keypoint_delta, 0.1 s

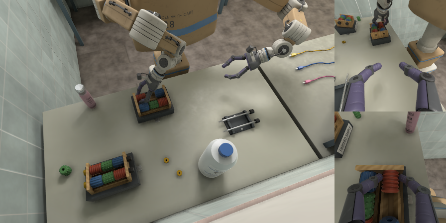R -134 803 475, -57 77 -29, -31 13 94, 34, tips 0 -25 146, 0 26 146. L 278 722 575, -84 54 -6, -7 0 100, 40, tips 0 29 146, 0 -28 147. Base. Camera 882, 0 90 45, 100 0 0

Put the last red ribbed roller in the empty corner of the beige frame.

R500502500496502514505498486t500509498i500487497 L500500500500500504500500495t500500500i500500500 B500500500
